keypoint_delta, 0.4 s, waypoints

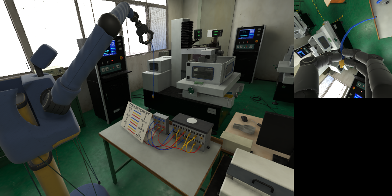R 15 47 1423, 41 75 53, -82 55 -14, 1, tips 0 -14 159, 15 6 159, -15 14 161. Base. Camera 1787, -3 40 92, 100 7 0

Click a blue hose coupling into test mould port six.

R500500500496502499504497500t500515490i500491494m500485492 B500500500
